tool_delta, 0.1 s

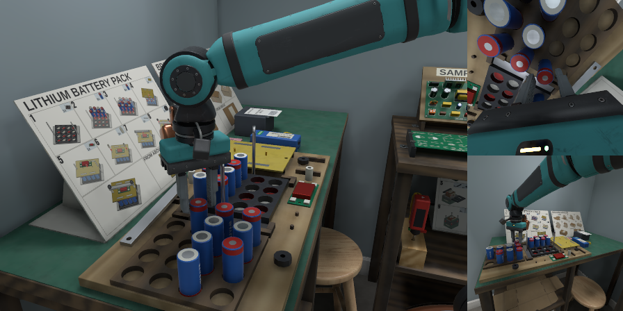R -67 327 576, 0 100 0, -90 0 -44, 40. Camera 1217, 0 38 92, 100 1 0

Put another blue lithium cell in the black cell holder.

R501500500500500500484
